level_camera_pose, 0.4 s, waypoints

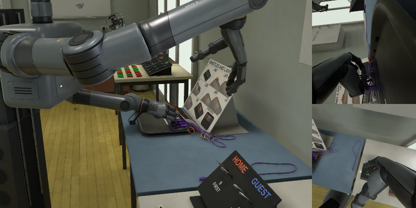R 146 172 825, -57 75 35, 79 61 0, 96, tips 17 -13 122, 29 106 123, 6 107 125, -18 107 121. L 82 510 1397, 78 48 39, -55 26 79, 0, tips 17 -34 108, 25 -55 109, 6 -45 65, -13 -42 58. Base. Camera 558, 0 30 95, 100 1 0
R536543456443575535579561500096t500500500i500500500m500500500r500500500 L521628599578548539445526579000t500500500i500500500m500500500r500500500 B500500500

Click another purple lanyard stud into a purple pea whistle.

L520628599578549539445526579000t501497499i500503499m500501501r500500501
